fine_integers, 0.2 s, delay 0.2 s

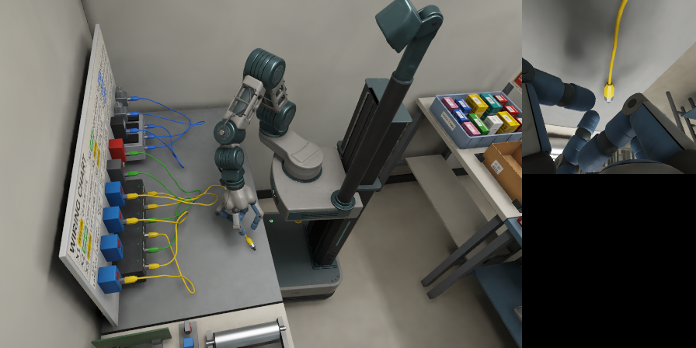R 299 224 884, -20 37 -91, -92 25 30, 43, tips 0 -31 128, -24 0 98, 0 31 157, -31 0 157. Base. Camera 414 835 1916, -15 -62 -77, -99 12 10
29942,22397,88373,-17735,24285,6559,4297,0,-3122,12794,-2354,0,9817,0,3074,15722,-3063,0,15718,0,0,0

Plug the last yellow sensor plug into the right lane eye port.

29314,23380,84751,-17390,24377,6569,4319,0,-3131,12799,-2335,0,9841,0,3091,15730,-3058,0,15694,-2,0,-1
